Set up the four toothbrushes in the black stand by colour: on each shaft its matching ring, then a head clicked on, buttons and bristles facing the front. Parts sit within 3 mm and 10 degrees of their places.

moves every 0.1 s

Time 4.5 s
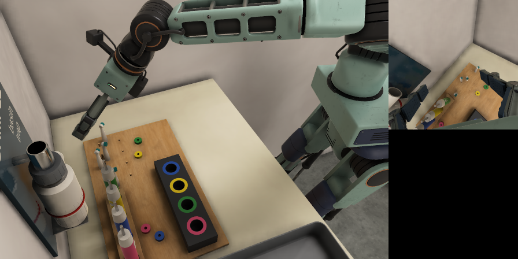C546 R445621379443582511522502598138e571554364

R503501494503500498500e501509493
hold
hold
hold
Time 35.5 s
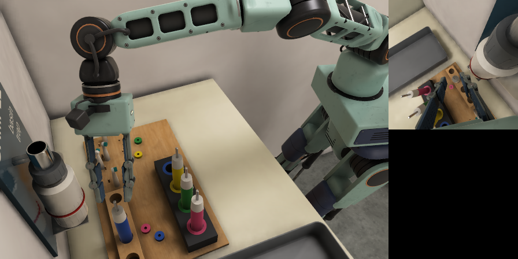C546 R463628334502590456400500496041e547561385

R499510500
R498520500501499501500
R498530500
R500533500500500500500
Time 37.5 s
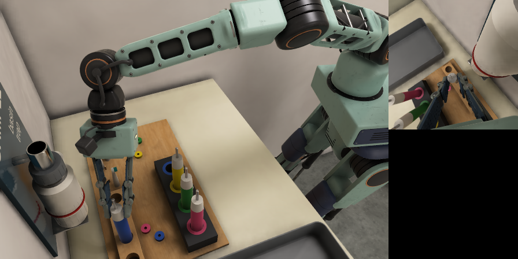C546 R462642334500590456400499498026e547564382

R502482502500512500500
R502485504500515500500
R503488506500517500500
R505490508501519500500
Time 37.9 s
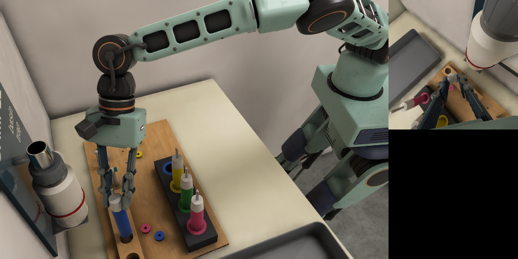C546 R463636336490590457402499520026e554554380

R507492509501520500500
R507494511500519500500e524484490
R507496512500519499500
R507496512501519499500
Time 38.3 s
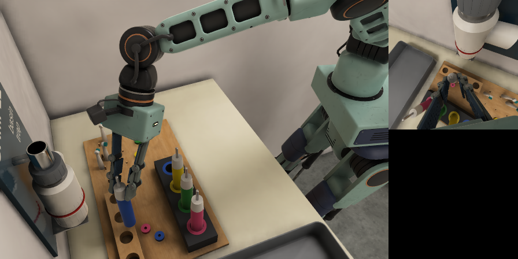C546 R466633340478590461412500548026e565547375

R508496512501519500500
R509497512500520500500
R508497513500520500500
R507497513501519500500
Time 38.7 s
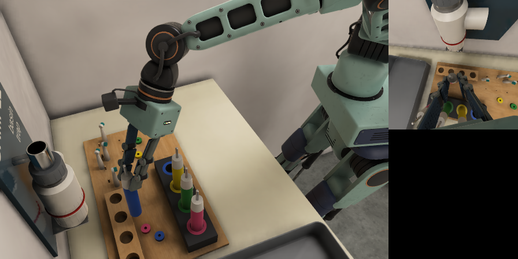C546 R470632346468590469431500572026e575542372

R508498512501519500500
R508498512500519500500
R508498513500519500500
R508498513500518499500
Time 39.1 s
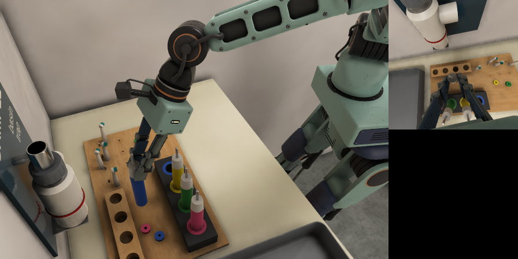C546 R473631351460590480454500589026e584540368

R508499513501519499500
R508499513501519500500
R508498513500519500500
R508498513500520500500
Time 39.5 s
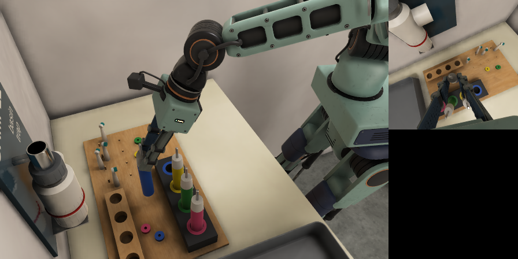C546 R477630357457590492481500598026e591543362

R507499513501520500500
R507499512501519500500
R507499513500519500500
R507499514500520500500
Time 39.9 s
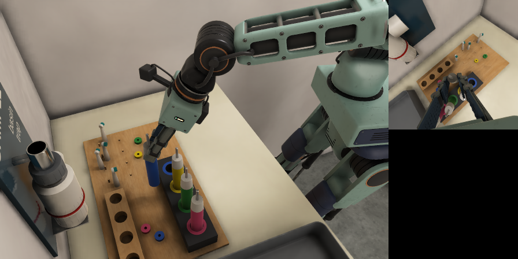C546 R480630363456590506511499599026e596549356

R507499513500520500500
R507499512501519500500
R507499512501519500500
R506499511500519500500
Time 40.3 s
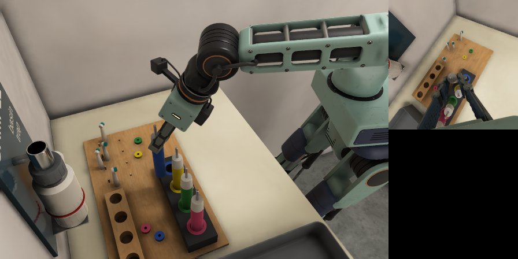C546 R483629368459590517536499593026e598557351

R506500511500519500500
R505501512500519500500
R505501511500520500500
R504502510501519500500
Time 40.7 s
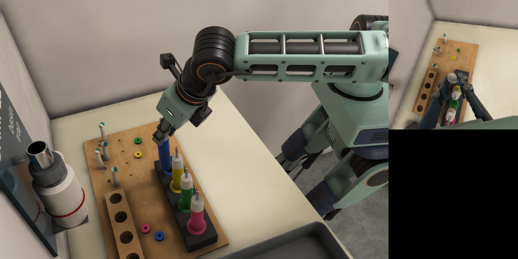C546 R485629373466590528562499578026e596564348

R504503509501517500500
R503504508500516500500
R503506506500513500500
R501508503500507500500
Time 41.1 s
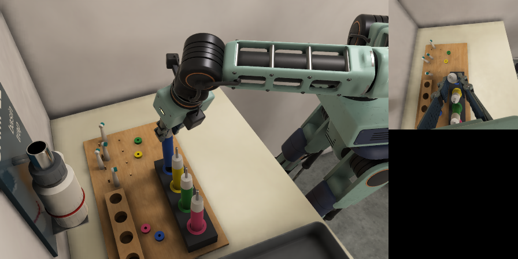C546 R487631377475589537581499559026e592569347

R500510501
R500508500
R501505500
R501502500
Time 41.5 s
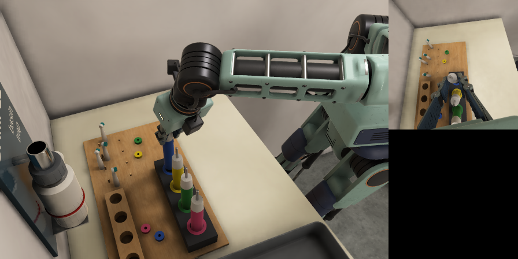C546 R487635377475589537582499557026e591571346

R500501500
hold
hold
hold
R501500499
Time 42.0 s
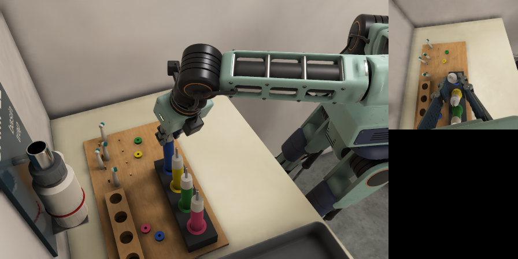C546 R487635377475589537582499557026e591571346

R502500499499500500500
R502502499
R501504500
R500508500
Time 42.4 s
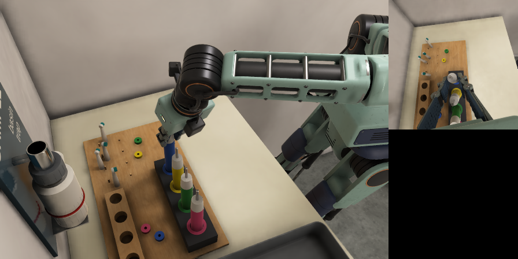C546 R487636377475590536582499557026e592571346

R500510500
R500513500
R500514500
R500512500
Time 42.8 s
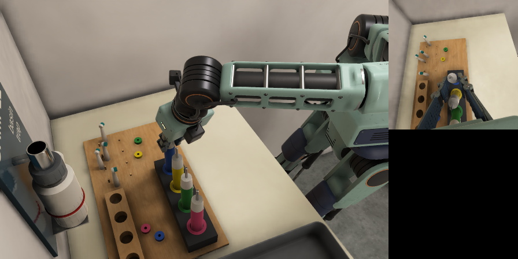C546 R487642377475590537582499557026e592574345

R500507500500500500514
R500503500
R500501500
hold
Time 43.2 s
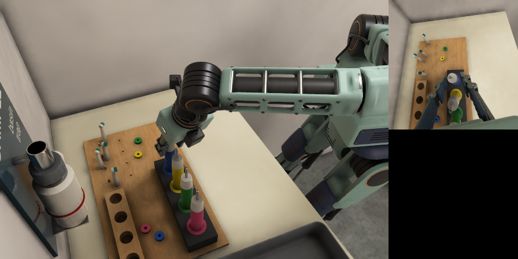C546 R487644377475590537582499557040e591574345

hold
hold
hold
hold
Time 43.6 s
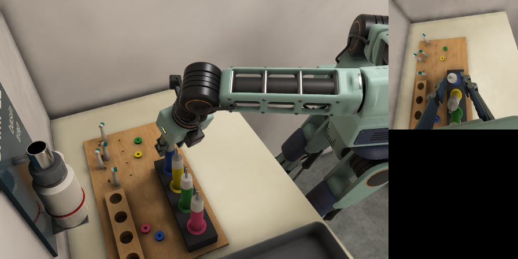C546 R487644377475590537582499557040e591574345

hold
hold
R496491506500496500492
R491483513500492500500
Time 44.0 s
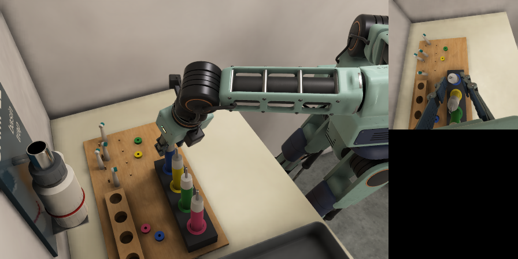C546 R487643377475590536582499558040e591573345

R483484521499488500500
R476493527499486500500
R472507531500484500500
R471519534500482500500e472491515
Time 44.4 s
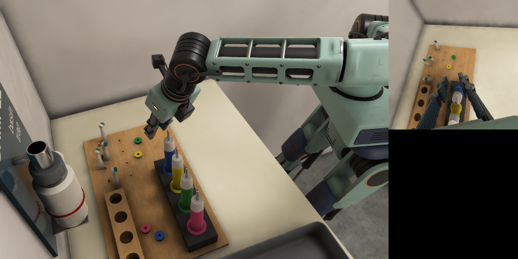C546 R477640389468590530567499574032e584566351

R471528533499482500500
R471534534499482500500
R474537532500483501500
R477537528500484501500
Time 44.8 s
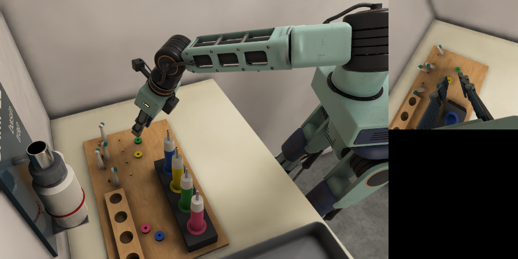C546 R465654403462590520545499589032e569563360

R482533522500486500500
R486527516500489500500
R492519509499494501500
R498511503
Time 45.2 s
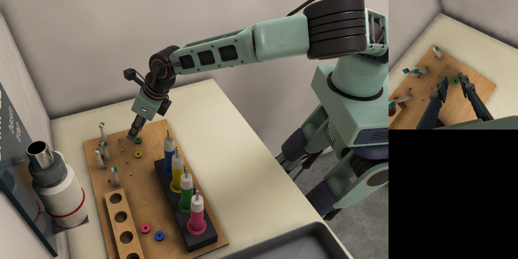C546 R459665410460591513530500595032e558563369

R501505500
hold
hold
R500506500
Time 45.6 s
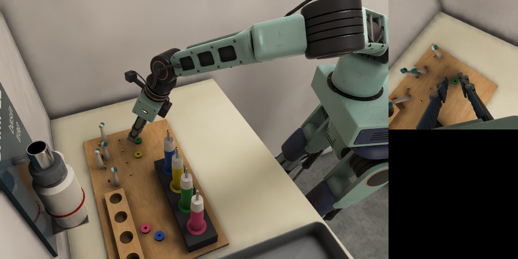C546 R459667410459590513530500595032e558563369

R500512500
R500513500
R501510500
R500505500501500500500
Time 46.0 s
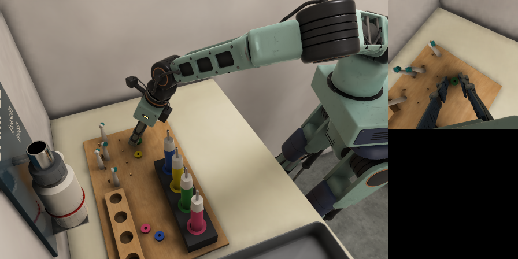C546 R459671410459590513530500595032e556565369

hold
hold
R500499500500500500485
R500500500
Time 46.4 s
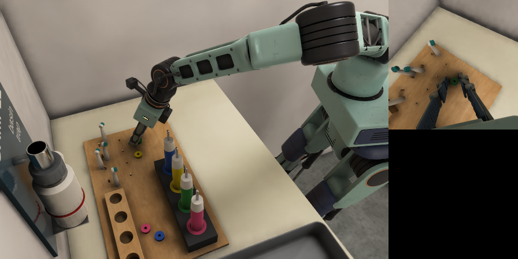C546 R459672410459590513530499595032e556566369

R500501500
hold
hold
R500501500499500500495
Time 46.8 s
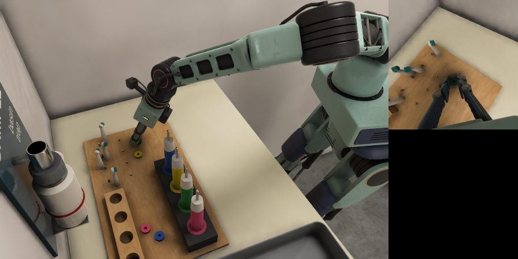C546 R459672410459590513530499595021e556566369

hold
hold
R504491495501497500500
R508481489500494500500
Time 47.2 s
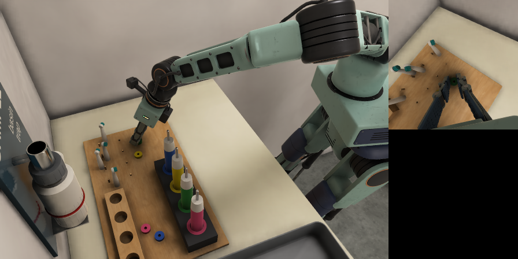C546 R459671410459590512528500596021e557564369

R511471482500493500500
R513466478500492499500
R515463472500490499500
R516461468500489500500
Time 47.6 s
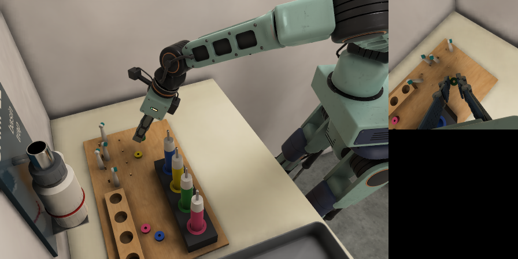C546 R465656400458590507516500599021e567553368

R516462464500489500500
R517462462500489500500
R517465461500489499500
R518466458500489499500e531486496
